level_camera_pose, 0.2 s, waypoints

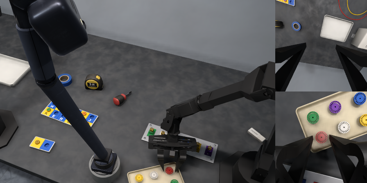R 102 867 486, -5 92 -40, -100 -2 6, 36. L -484 592 974, -1 100 -3, -98 0 21, 66. Camera 1686, 0 72 69, 100 0 0
R525717371495592460400498506036 L379648494499600497402500521066

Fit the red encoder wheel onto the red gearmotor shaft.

R525716371494592461400497506036 L379648493499600497402500521066
